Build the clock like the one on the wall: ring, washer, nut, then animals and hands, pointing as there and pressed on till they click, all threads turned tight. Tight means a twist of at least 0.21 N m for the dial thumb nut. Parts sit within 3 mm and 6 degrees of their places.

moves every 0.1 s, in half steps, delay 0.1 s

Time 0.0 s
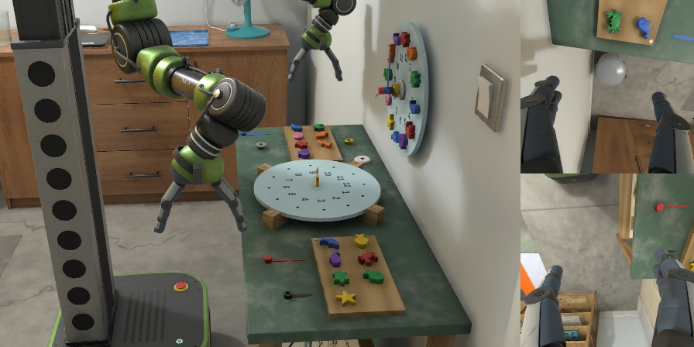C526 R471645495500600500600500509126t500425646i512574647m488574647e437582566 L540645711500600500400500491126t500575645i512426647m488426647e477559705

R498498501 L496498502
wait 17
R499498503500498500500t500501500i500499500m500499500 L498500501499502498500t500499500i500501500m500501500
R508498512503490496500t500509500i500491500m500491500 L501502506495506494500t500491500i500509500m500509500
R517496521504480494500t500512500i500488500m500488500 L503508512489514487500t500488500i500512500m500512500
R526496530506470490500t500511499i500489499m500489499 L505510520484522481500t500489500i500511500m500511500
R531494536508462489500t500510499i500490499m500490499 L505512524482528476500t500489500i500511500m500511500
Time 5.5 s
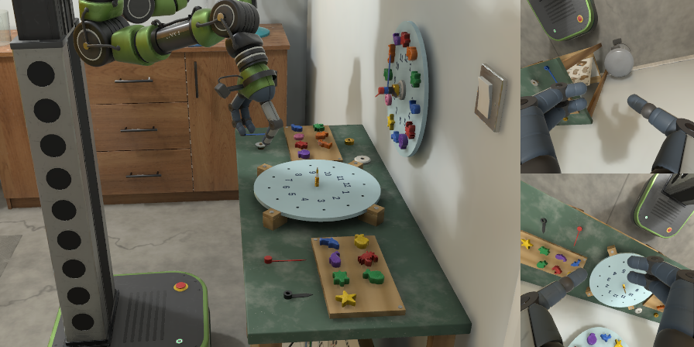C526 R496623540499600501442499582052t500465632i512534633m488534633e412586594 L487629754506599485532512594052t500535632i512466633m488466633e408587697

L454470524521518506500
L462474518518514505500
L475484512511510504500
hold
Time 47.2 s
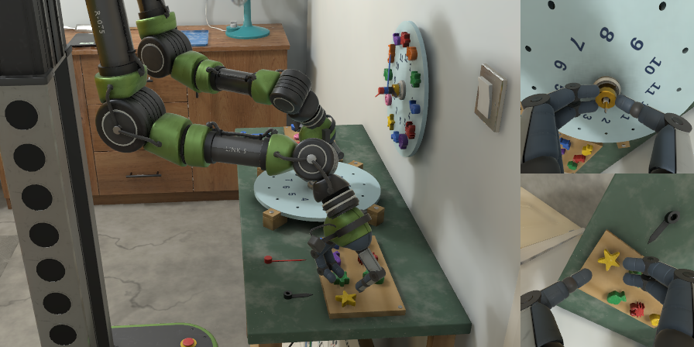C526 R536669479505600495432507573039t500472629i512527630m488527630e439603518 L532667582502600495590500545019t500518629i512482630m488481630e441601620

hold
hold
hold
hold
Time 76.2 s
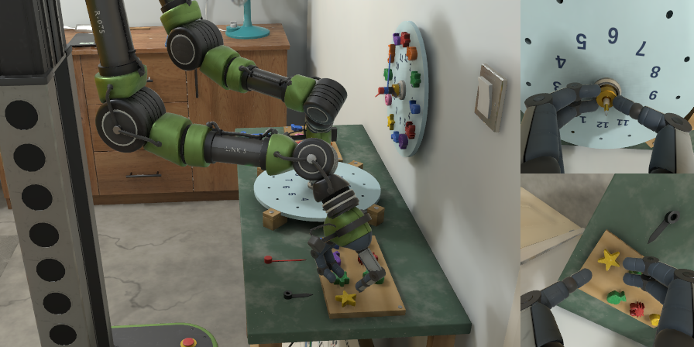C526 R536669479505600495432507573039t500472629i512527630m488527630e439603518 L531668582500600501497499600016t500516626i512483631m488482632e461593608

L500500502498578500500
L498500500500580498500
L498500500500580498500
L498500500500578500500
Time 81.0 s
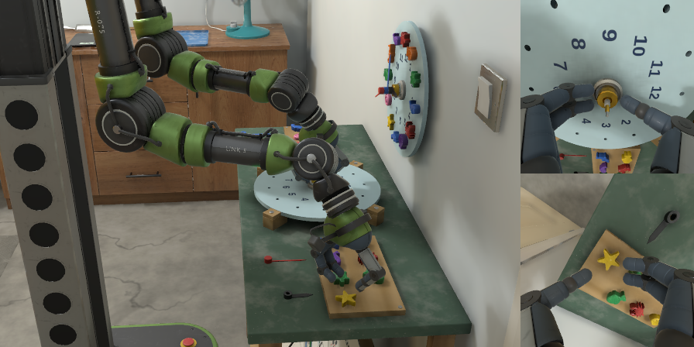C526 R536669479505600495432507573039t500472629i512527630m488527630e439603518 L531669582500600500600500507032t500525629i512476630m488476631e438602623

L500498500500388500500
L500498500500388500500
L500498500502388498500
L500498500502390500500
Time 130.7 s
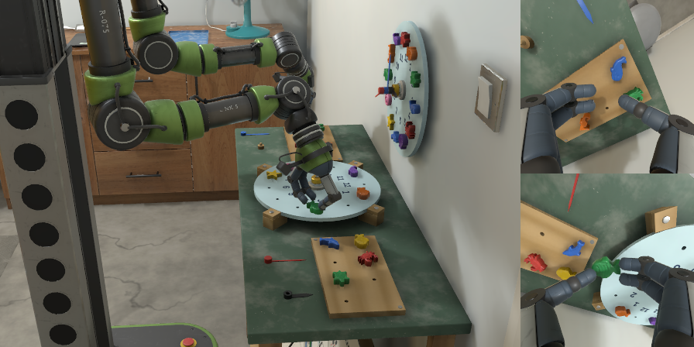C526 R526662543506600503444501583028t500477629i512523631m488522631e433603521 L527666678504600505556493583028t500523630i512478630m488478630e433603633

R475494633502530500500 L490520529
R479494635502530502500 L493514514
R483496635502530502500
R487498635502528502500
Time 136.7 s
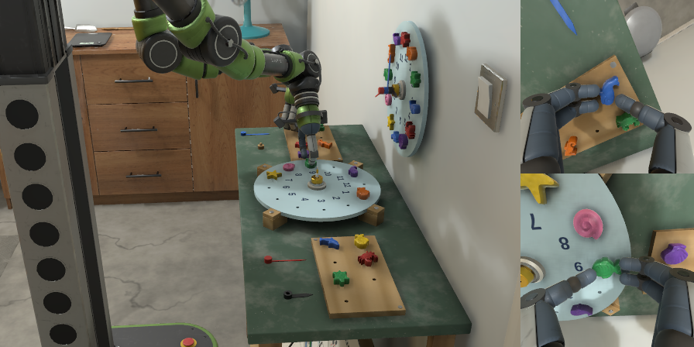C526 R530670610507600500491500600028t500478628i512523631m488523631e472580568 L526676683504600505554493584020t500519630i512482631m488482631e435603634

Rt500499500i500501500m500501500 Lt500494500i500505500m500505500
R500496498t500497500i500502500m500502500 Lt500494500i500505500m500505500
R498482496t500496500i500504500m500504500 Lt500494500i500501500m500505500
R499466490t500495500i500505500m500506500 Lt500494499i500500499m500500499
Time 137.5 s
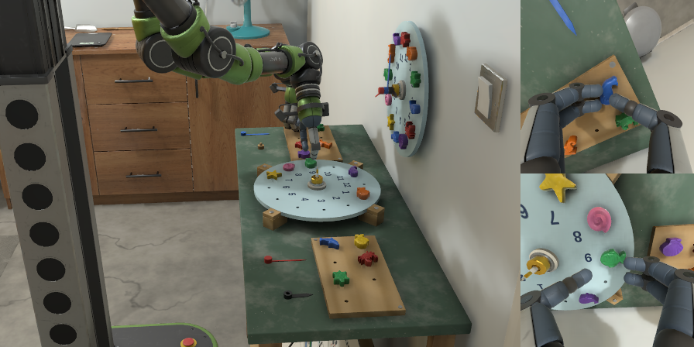C526 R531663606507600501491500600040t500472629i512529631m488529631e468585561 L526675683504600505554493584008t500511630i512486631m488486631e435603634

R505470368496502504500
R505476364 L498498498
R505482362 L498496498
R505486362496500502500 L498492498
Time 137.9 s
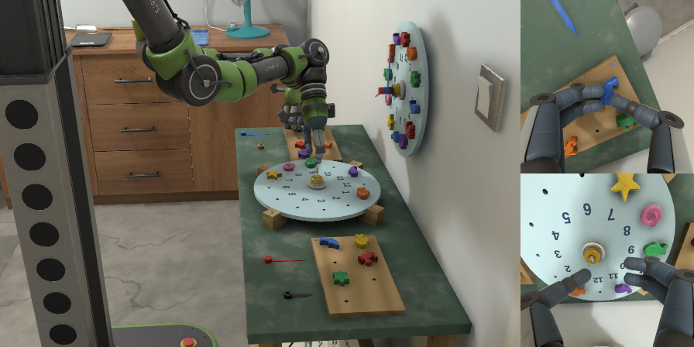C526 R531657585506600499492501600041t500471629i512529631m488529631e462594547 L526676682504600505554493584008t500512630i512487631m488487631e435603634

R505490360496502502500 L498484498
R505494360496502502500 L496472496
R505498360496502502500 L489460481500502500500
R505500362 L480454463500506500500
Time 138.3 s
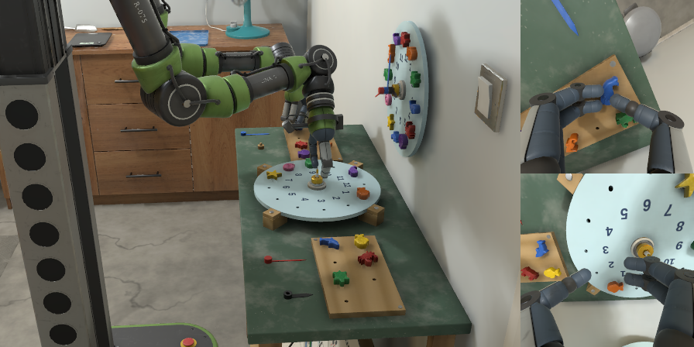C526 R533655558504600498493503600041t500471629i512529631m488529630e454600532 L526673682504600505554493584008t500512630i512487631m488487631e434603634

R505502362496500502500 L476454430500512500500
R505506362 L478458404500518500500
R505508362496502502500 L481466385500522500500
R505512362496502502500 L486472375500524500500
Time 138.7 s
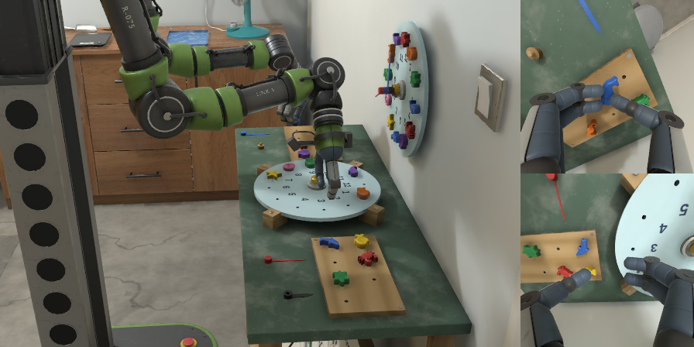C526 R534655538503600497493504600041t500471629i512529631m488529630e450601527 L523666673504600505559493580008t500512630i512487631m488487631e427603631

R505518364496502502500 L492478371500524500500
R505522368 L496482369500524500500
R506526378496500502500 L498484370498524500500
R505530392 L498488370498526500500
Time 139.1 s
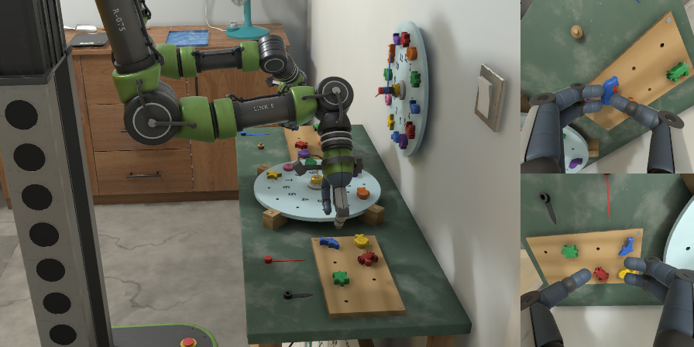C526 R535658514501600495494505600041t500471629i512529631m488529630e448602522 L521662651505600506570492571008t500512630i512487631m488487631e420603630

R504536414 L500490370498526500500
R502540434498502500500 L503492368498526500500
R501538460 L505492368498526500500
R499532478 L505494368498524500500
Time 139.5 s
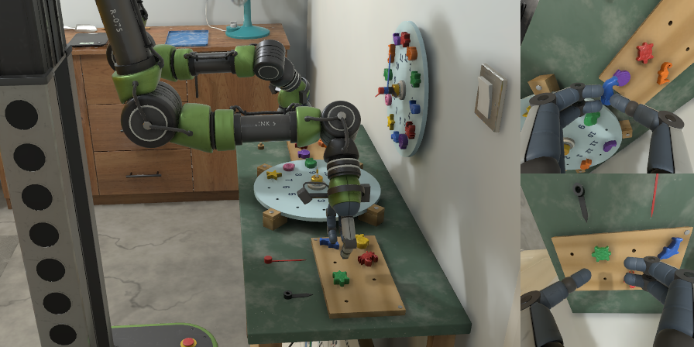C526 R536664497500600494494506600041t500471629i512529631m488529630e449602520 L522660628506600505580492559008t500512630i512487631m488487631e419603631

R498520494 L507494368498524500500
L509496368498524500500
R498502500 L508498370498526502500
L510498370498526502500
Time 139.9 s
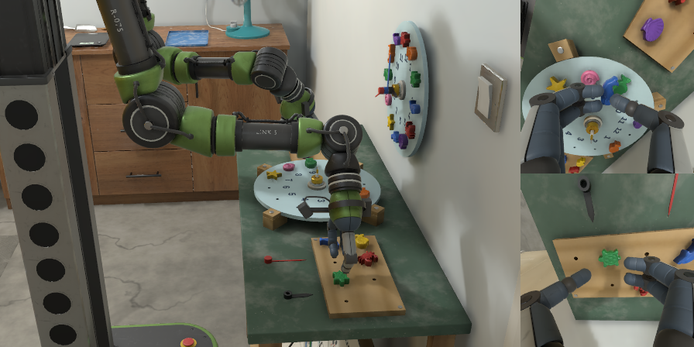C526 R536669495500600494494506600041t500471629i512529631m488529630e449602519 L523659605507600504588492547008t500512630i512487631m488487631e425603630

L510500370498526500500
L513502369500526500500
R498498502 L514504371500526500500
L518504375498524500500
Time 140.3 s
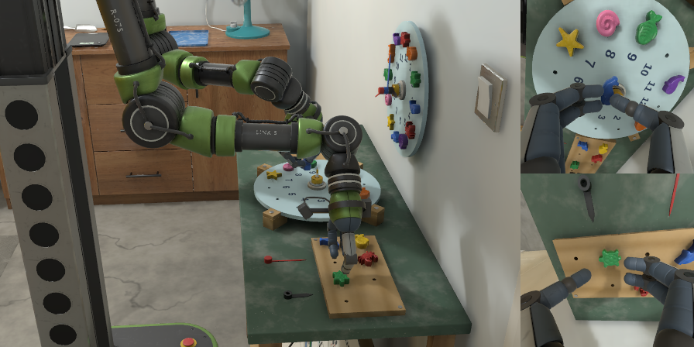C526 R536669494500600493494507600041t500471629i512529631m488529630e449602519 L525659582507600503594493533008t500512630i512487631m488487631e433603624

L519506385498522500500
L521508397498520500500
L522510415498516500500
L522512435498514500500
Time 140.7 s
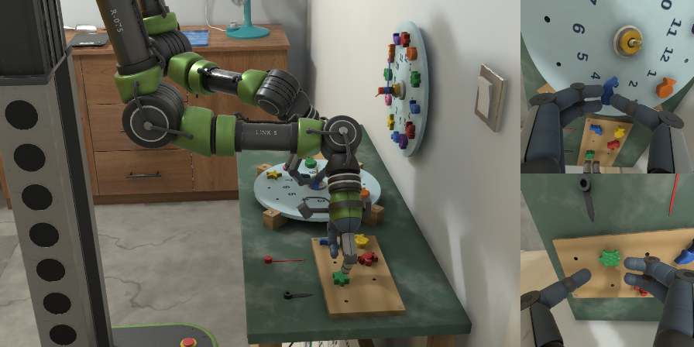C526 R536669494500600494494507600041t500471629i512529631m488529630e449602519 L529661559507600502598493518008t500512630i512487631m488487631e445599612

L521514457
L516514477
L509510493
hold
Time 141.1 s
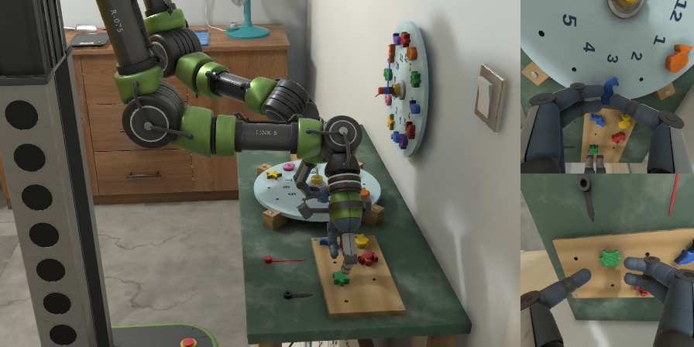C526 R536669494500600494494506600041t500471629i512529631m488529630e449602519 L533663552507600501599493513008t500512630i512487631m488487631e449597607

L500500502
hold
L498498502500502500500
hold
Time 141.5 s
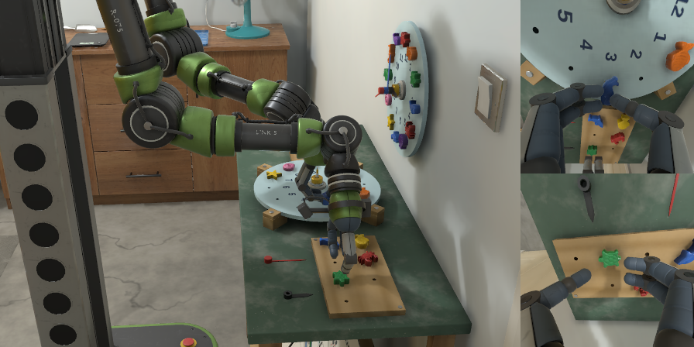C526 R536669494500600494494506600041t500471629i512529631m488529630e449602519 L533664552507600501599493513008t500512630i512487631m488487631e449597607

hold
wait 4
R498496504 L498500504
hold
hold
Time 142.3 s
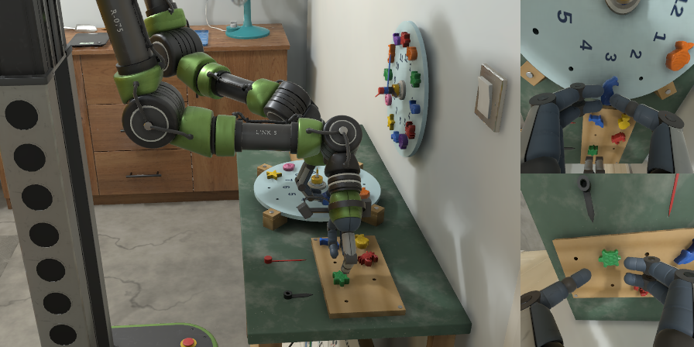C526 R536668495500600494494506600041t500471629i512529631m488529630e449602519 L533664552507600501599493512008t500512630i512487631m488487631e449597607

L498498502
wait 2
R498512502t500501500i500499499m500499500 L498508502
R496524504t500504498i500496498m500497499 L496516504
R496532504t500501500i500499500m500499500 L496518504500502500500
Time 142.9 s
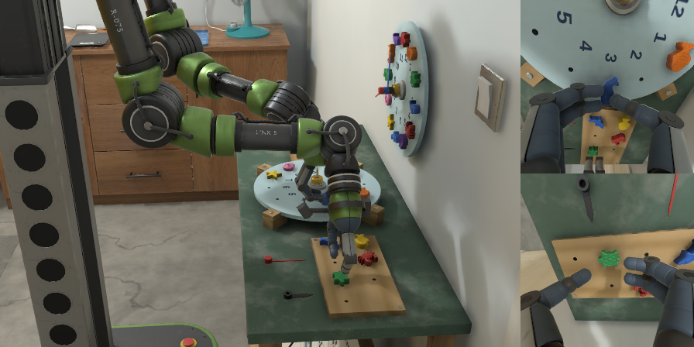C526 R536670495500600494494506600040t500471629i512528631m488528630e449602519 L533665552507600501599493512008t500512630i512487631m488487631e449597607

R496532504t500504498i500497499m500497499 L498514502
R498524502t500501500i500499500m500499500 L498510502
R498518502t500504499i500497499m500497499 L498510502
Rt500499502i500500501m500500501 L498508502
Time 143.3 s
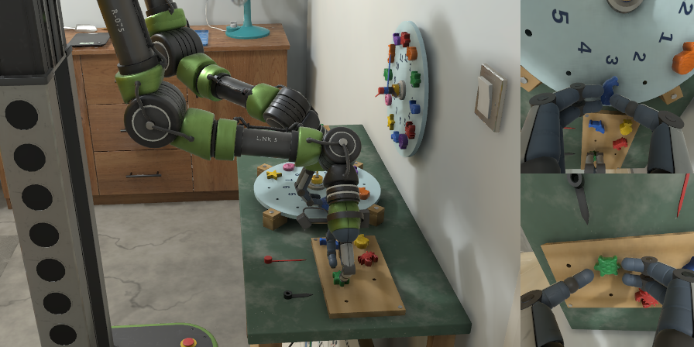C526 R536675495500600494494506600035t500474628i512526630m488526630e450601519 L533668552507600501599493512008t500512630i512487631m488487631e449597607

Rm500500501 L498506500
Rt500498501 L500504500
hold
hold
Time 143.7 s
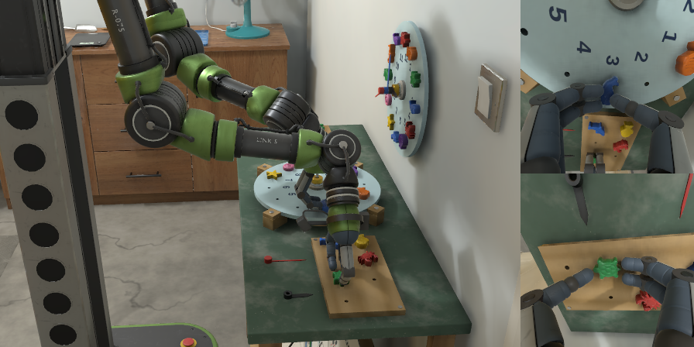C526 R536676495500600494494506600035t500474630i512526631m488526631e450601519 L533669552507600501599493512008t500512630i512487631m488487631e449597607

L498498502
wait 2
L498504502
L498510502
L498516502
R498500500 L498524502500498500500
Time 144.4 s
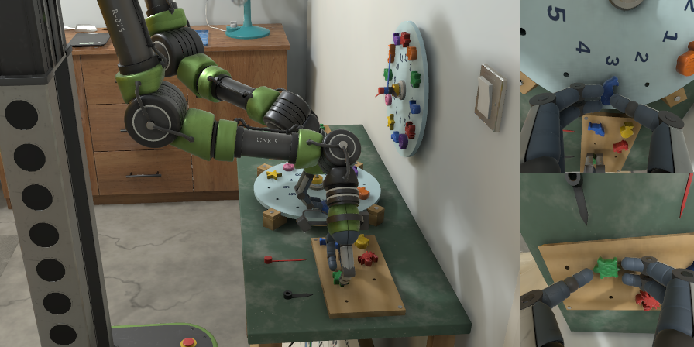C526 R536676495500600494494506600036t500473629i512526631m488526631e450601519 L533669552507600501599493512008t500512630i512487631m488487631e449597607

L498532502t500491496i500506498
L498536502t500490495i500507497m500507497
L498536502
L496532502500500502500
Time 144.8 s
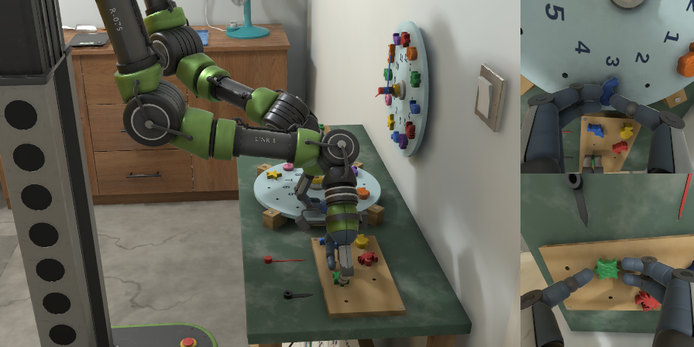C526 R535676495501600493494507600036t500473629i512526631m488526631e451601519 L533670552508600501599492512009t500512628i512486629m488486630e450596606

L496522502
L496508502
R502500500 L496500502
L496494502
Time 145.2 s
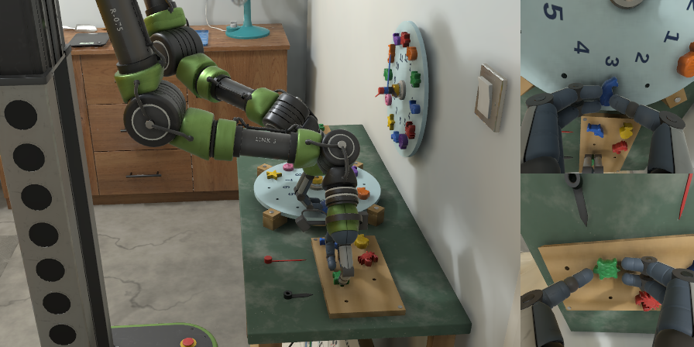C526 R535676495501600493494507600036t500473629i512526631m488526631e451601519 L533670552508600500599492512009t500511628i512486629m488486630e450597607

L496492500
L496492500
hold
hold
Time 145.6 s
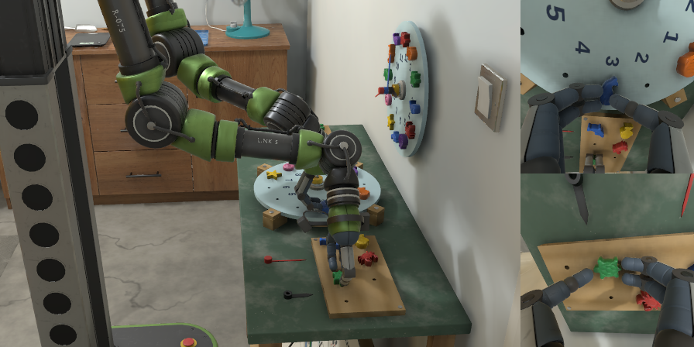C526 R536676495500600494494506600036t500473629i512526631m488526631e450602519 L533670552507600501599493512008t500512630i512486631m488486631e449597607

Rt500504500i500496500m500496500 L498496500t500493496i500506497m500506497
Rt500505500i500495500m500495500 L498498500t500497499i500502499m500502499
Rt500505500i500495500m500495500 Lt500501500i500499500m500499500
Rt500505500i500495500m500495500 L498494502t500502500i500497500m500497500
Rt500505500i500495500m500495500 L498480502t500504500i500496500m500496500
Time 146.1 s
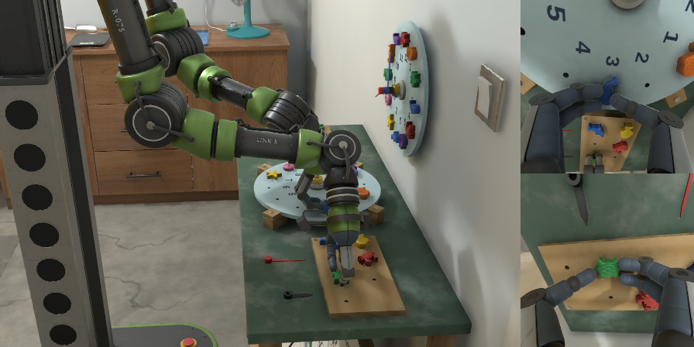C526 R536676495500600494494506600027t500478629i512522631m488522631e450601519 L533670552507600501599493512009t500512630i512487631m488486631e449597607

Rt500505500i500495500m500495500 L497466508t500505500i500495500m500495500
Rt500505500i500500499m500500499 L500454530500496500500t500505500i500498500m500498500
Rt500503498i500498499m500499499 L502448558500490500500
Rt500504497i500497499m500497499 L506450591500484500500
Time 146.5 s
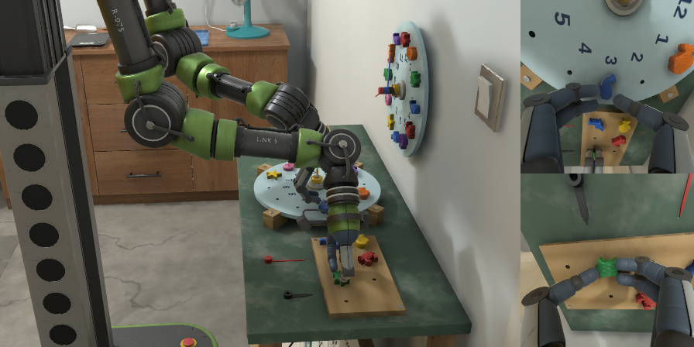C526 R536675495501600493494507600022t500480630i512519631m488519631e450601519 L533665553507600501599493513018t500517630i512482631m488482631e448598608

Rt500504497i500496499m500496499 L511456613500480500500m500500499
R498500502 L510468627500478500500
Rt500506497i500496499m500496499 L509476633502478500500
R498498500 L509484635502478500500
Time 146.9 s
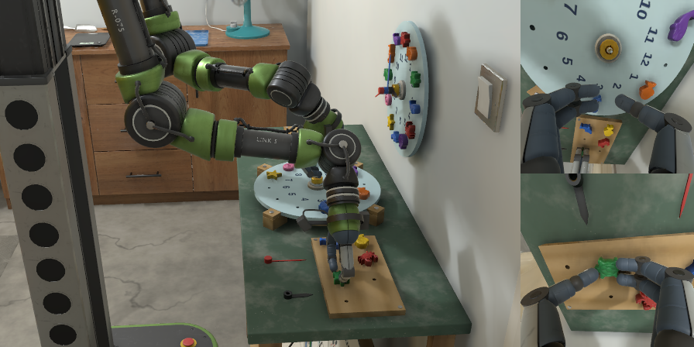C526 R536676495500600494494506600022t500480630i512519631m488519630e450601519 L535657571507600501597493523020t500519630i512482631m488482631e443600616

R498494500 L511488635502478500500
R498484502t500508496i500495498m500495498 L511492637500476500500
R498474504 L511496637500476500500
R501460518t500509496i500493497m500494498 L509500637502476500500
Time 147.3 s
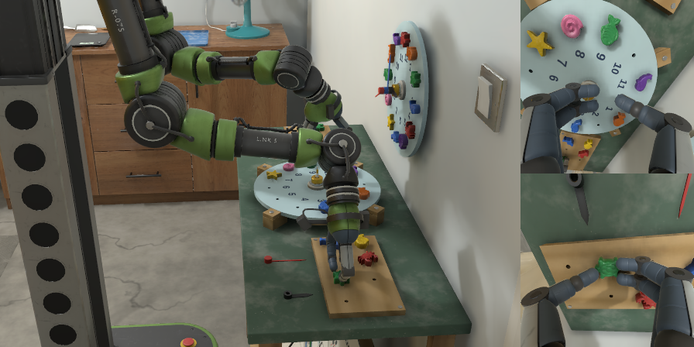C526 R536674495501600494495506600022t500481629i512519631m488519631e450602519 L537655597506600502592493538020t500519630i512482631m488482631e438602625

R504452536 L509504635502476500500
R510450567 L509508635502476498500
R514456591 L511512635502478498500
R519464611 L509518635502478500500
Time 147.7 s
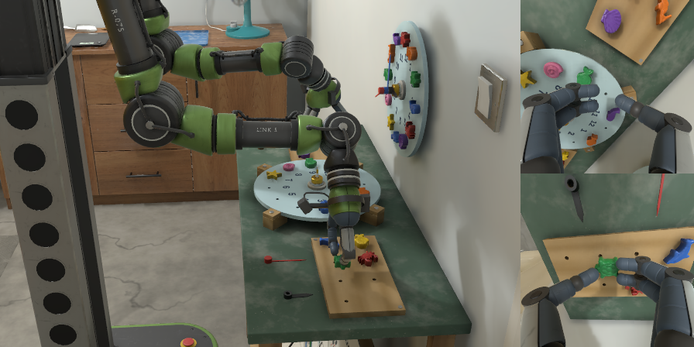C526 R537668500501600493494507600022t500481630i512520631m488519631e449602520 L539655618506600503587493549020t500519630i512482631m488482631e436603627

R520472622 L512522631500478500500
R522480628500500500500 L508528621500480500500
R522486630 L507532605502482498500
R522490628 L505538582502486500500
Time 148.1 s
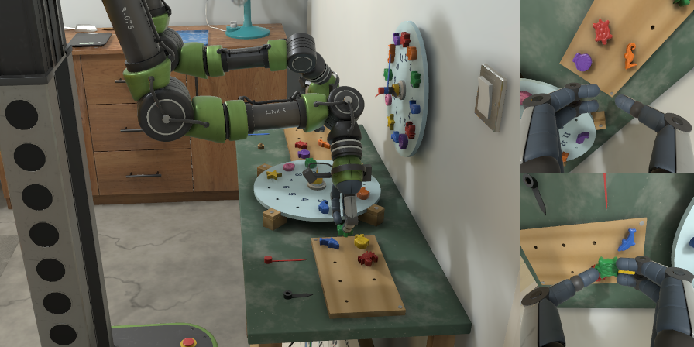C526 R540662521501600493494507600022t500481630i512520631m488519631e454600525 L541659640505600503580494560020t500519630i512482631m488482631e438602630

R520494624 L504540562502488500500
R519498615 L502538538
R517502603 L501532520
R512504587 L498520506
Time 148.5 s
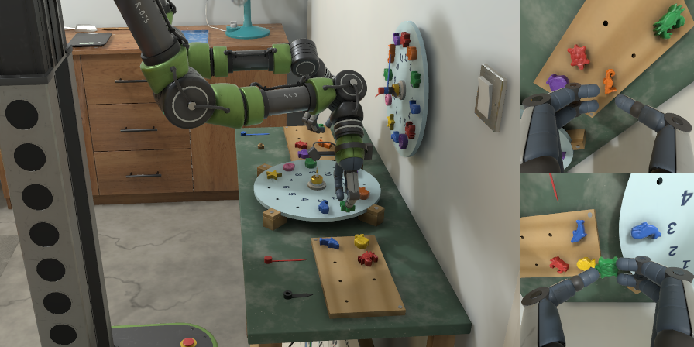C526 R545661545501600492495508600022t500481630i512520631m488519631e465596535 L542667653505600504575494566020t500519630i512482631m488482631e441602632

R510506569
R507510549
R504512530
R501510514
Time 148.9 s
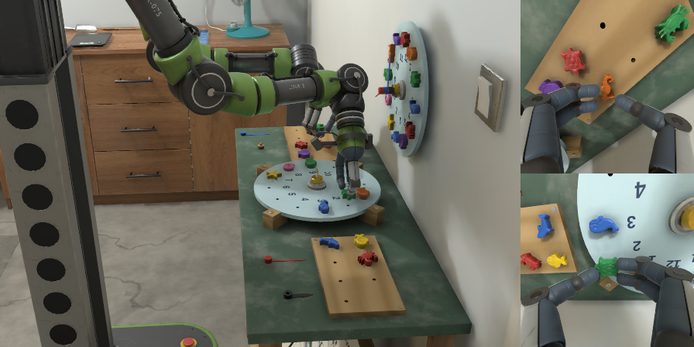C526 R547663556501600493495507600022t500481630i512520631m488519631e469593539 L542669654505600505575493566020t500519630i512482631m488482631e441602632

hold
hold
hold
hold
hold
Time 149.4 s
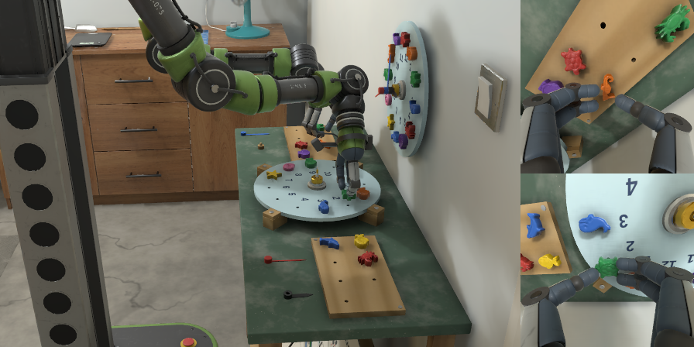C526 R547664558501600493494507600022t500481630i512520631m488519631e470593540 L542669654505600505575493566020t500519630i512482631m488482631e441602632

R498500498 L500498498
R498500496
hold
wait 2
R500508498500498500500 L498510498t500499500
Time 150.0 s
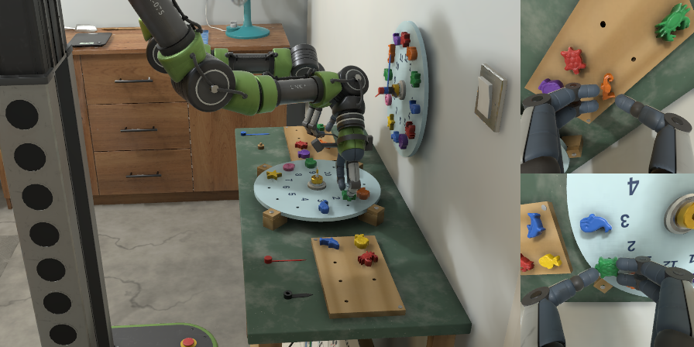C526 R547664557501600493494507600022t500481630i512520631m488519631e470593540 L542669654505600505575493566020t500519630i512482631m488482631e441602632

R500516498 L500522496t500497498i500502499m500502499
R500518498 L500530496t500498500i500502500m500502500
R500512498 L500530498t500497499i500503499m500502500
R500508498 L498524500t500495497i500505498m500504498
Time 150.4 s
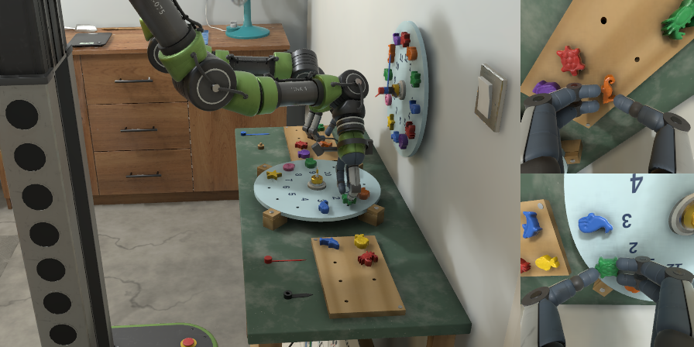C526 R547667557500600493494507600022t500481630i512520631m488519631e471592540 L543673653505600505575493566015t500516629i512484631m488484630e442602632

R498508498 L498518500t500501500i500501500m500501500
R496508500 Li500499501
R496510498 L498504498t500503502m500499501
R498508498
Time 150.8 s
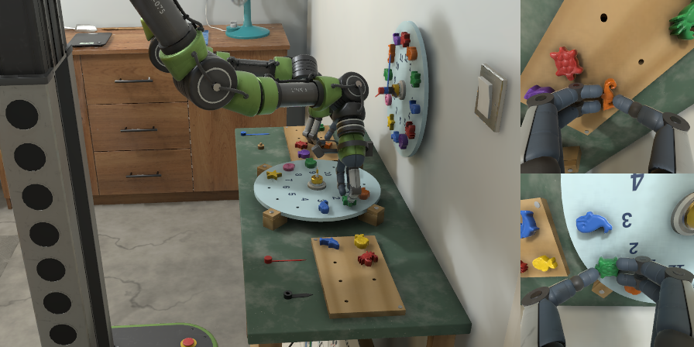C526 R547668557501600493494507600022t500481630i512520631m488519631e471592540 L542676653505600505575493566015t500517629i512485631m488485630e442602632

hold
R498504496
hold
hold
R498508496
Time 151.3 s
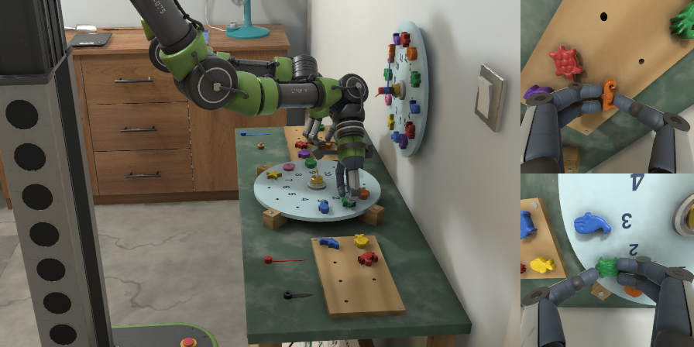C526 R547669557500600493494507600022t500481630i512520631m488519631e471592541 L543676653505600505575493566015t500517629i512485631m488485630e443602632

R498514496
R498522496
R498528496
R498536496
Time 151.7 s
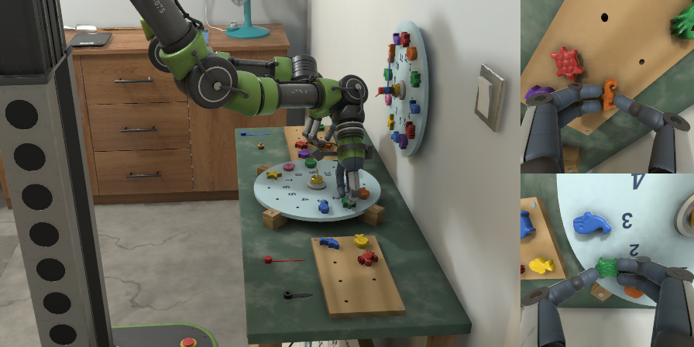C526 R547670557501600493494507600022t500480629i512519630m488519630e472591541 L542676653505600505575493566015t500517629i512485631m488485630e443601632

R498540496
hold
hold
R498524494
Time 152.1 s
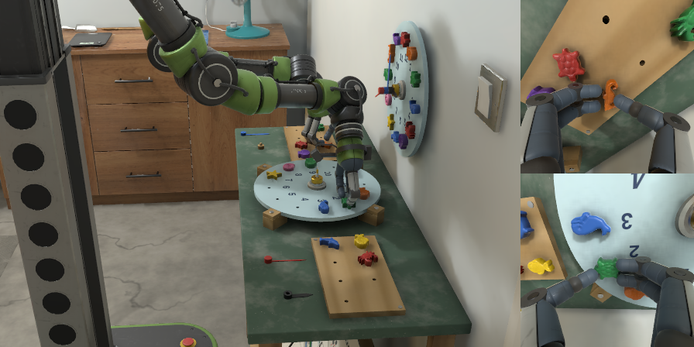C526 R547670558502600493494508600022t500480628i512519629m488519629e473591541 L542675653505600505575493566015t500517629i512485631m488485630e443601632

R498512494
R498504494
R498498494
R500496496
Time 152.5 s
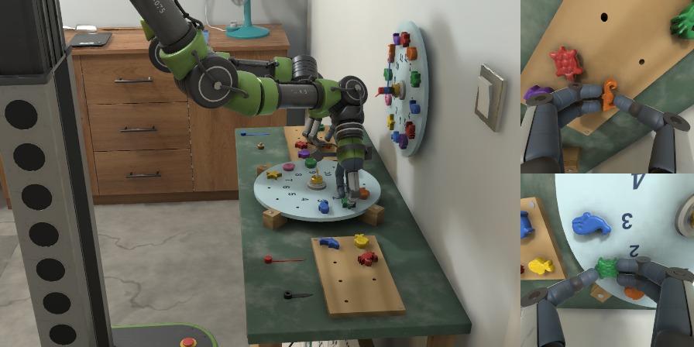C526 R547670557501600493494507600022t500480629i512519630m488519630e472592541 L543676653505600505575493566015t500517629i512485631m488485630e443602632

R500496496t500509496m500493498
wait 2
Rt500506497i500494498m500494498 Lt500496500i500504500m500504500
R500500498t500502499i500498499m500498499 Lt500495500i500505500
Rt500499500i500501500m500501500 Lt500495500i500505500m500505500
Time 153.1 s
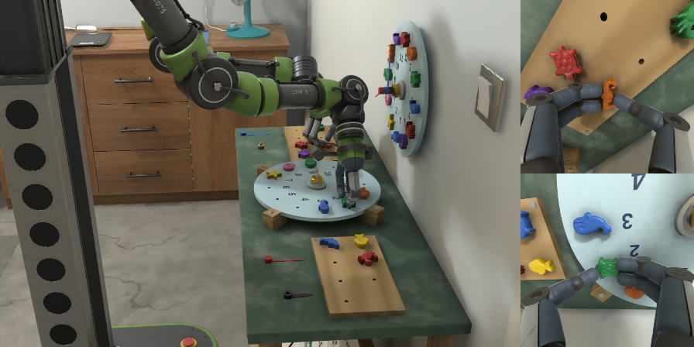C526 R547670557500600493494507600022t500481629i512520631m488520631e471592541 L543676653505600505575493566014t500516629i512485631m488485630e442602632

R500498496t500498500i500502500m500502500 Lt500495500i500505500m500505500
R500486494t500496500i500504500m500504500 Lt500495500i500505500m500505500
R499472488t500495500i500505500m500505500 Lt500495500i500501500m500505500
R500466464500502500500t500492500i500506500m500506500 Lt500499500i500502499m500501500
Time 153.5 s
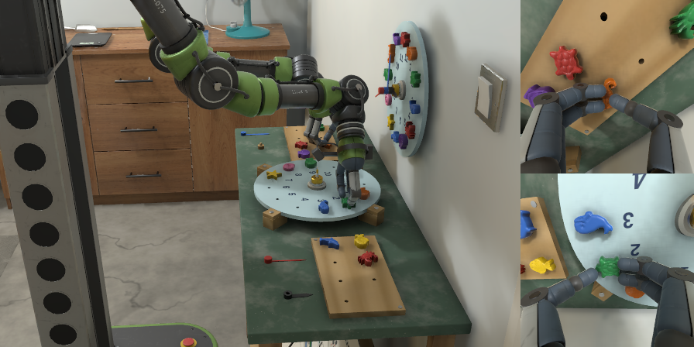C526 R547669557500600493494507600026t500479629i512522631m488522630e471592540 L543675653505600505575493566003t500511630i512490632m488490631e442602632

R502468434 Lt500496497i500504497m500503498
R504478402500504500500m500503500 Lt500493495i500506496m500505496
R508486382500504500500 Lt500492494i500508496m500507496
R508494372500504500500
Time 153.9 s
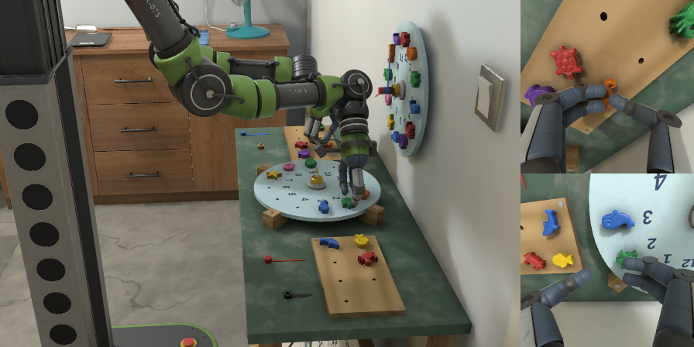C526 R548664545500600493495507600039t500471630i512527631m488527631e467595534 L543675653505600505575493566003t500510630i512490631m488490631e442602632

R508500370498504500500 L498498500
R506506380498504500500 Li500507496
R505510392 L498494500m500506496
R504516412500504498500 L498484500
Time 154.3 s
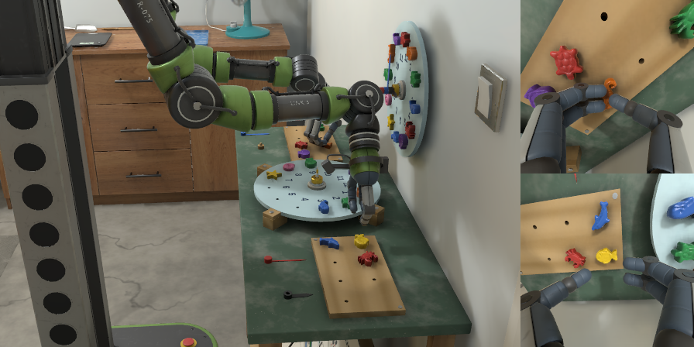C526 R550664526500600493497507600040t500471630i512528631m488528631e466596528 L543675653505600505575493566003t500511630i512490631m488491631e442602632

R503520428 L498470496500498498500
R501522452 L499456482500490498500
R500522472 L500448466500480500500
R499516488 L502450444500470500500
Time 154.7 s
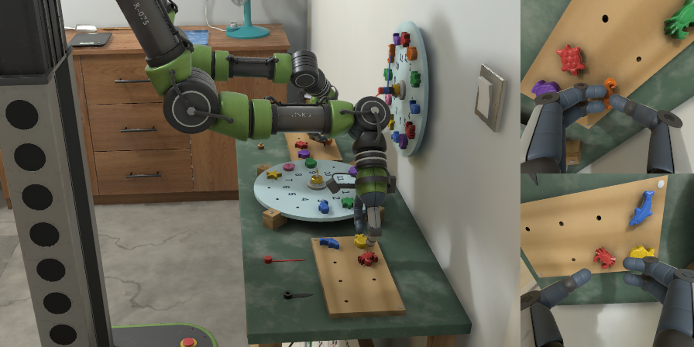C526 R551667512500600494499506600040t500471630i512528631m488528631e466597524 L542671652505600505574493567003t500511630i512490631m488491631e441602631

L503458428500462500500
L501468416500456500500
L500476410500452500500
L500484410500452500500
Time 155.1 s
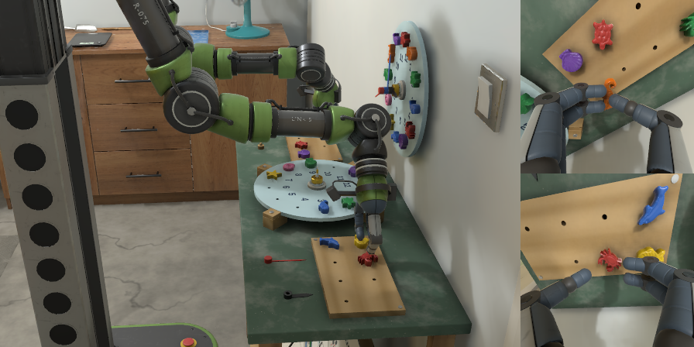C526 R551669511501600493499507600040t500471630i512528631m488528631e466597524 L543664639504600506555493583003t500511630i512490631m488491631e446601628

L502488410500452502500
L502490410500452502500
L502494410500452502500
L499498418500456500500
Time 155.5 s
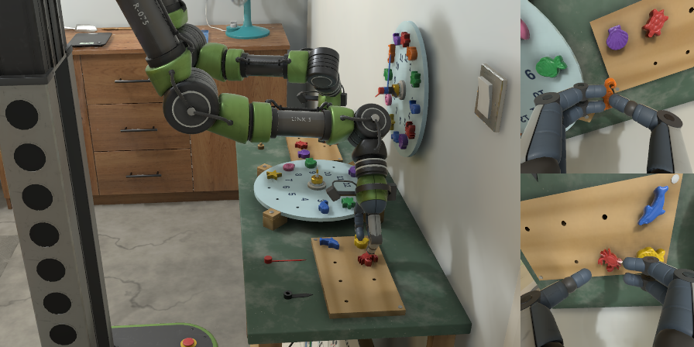C526 R551669511501600493499507600040t500471630i512528631m488528631e466597524 L543662625503600507533493594003t500511630i512490631m488491631e452599624

L501500426500460500500
L500502436498466500500
L499504448498472500500
L498510462498478500500
